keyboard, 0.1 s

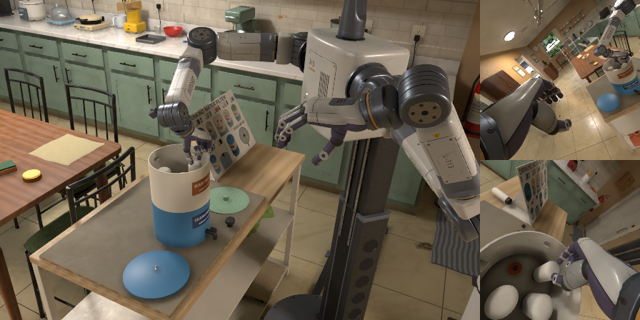R -130 676 1210, 1 100 0, 58 0 81, 12, tips 15 28 124, 15 66 126, 6 44 74, -10 40 66, -22 39 59. L 121 344 664, -37 91 17, 82 41 -39, 50, tips 15 -14 125, 21 -79 125, 4 -79 125, -13 -80 121, -27 -82 110. Base. Camera 1776, 1 49 87, 100 -3 0

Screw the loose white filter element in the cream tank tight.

R> f6 w1 e2 L> x1
